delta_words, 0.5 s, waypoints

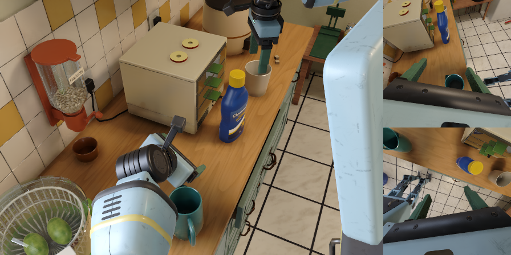R 168 525 777, -1 100 -1, -12 1 99, 80. L -22 617 533, 32 63 70, 72 32 -62, 95. Camera 1784, 0 71 71, 100 1 0

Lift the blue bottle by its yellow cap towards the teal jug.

R left 12 down 38 away 46 cw 56 close 6 L left 42 down 61 away 47 tipaway 8 ccw 11 tipright 23
